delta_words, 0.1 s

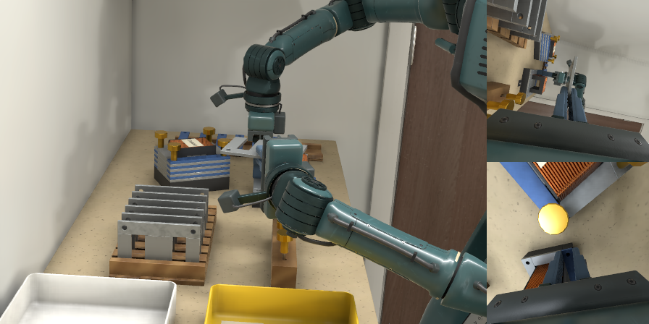R 53 508 1466, 0 100 1, 4 -1 100, 19. L 50 385 1177, -23 0 97, -1 -100 -1, 5. Base. Camera 553, 2 32 95, 100 -5 0

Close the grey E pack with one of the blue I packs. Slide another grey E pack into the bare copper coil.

R near 2 tipaway 0 open 10 L up 1 tipaway 0 close 5 B500500500
